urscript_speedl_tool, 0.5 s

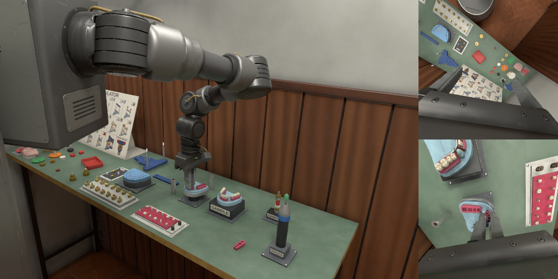R -54 514 967, 0 100 0, -58 0 -81, 12. L -582 159 1211, 0 100 0, -97 0 23, 110. Base. Camera 587, 1 34 94, 100 -2 0

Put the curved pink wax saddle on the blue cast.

speedl(in_tool([0.000, 0.000, -0.009, 0.00, 0.00, 0.00]), a=5) # right
rq_move(193) # right
speedl(in_tool([0.000, 0.000, 0.000, 0.00, 0.00, 0.00]), a=5) # left
rq_move(0) # left
set_base([0.000, 0.000, 0.000])
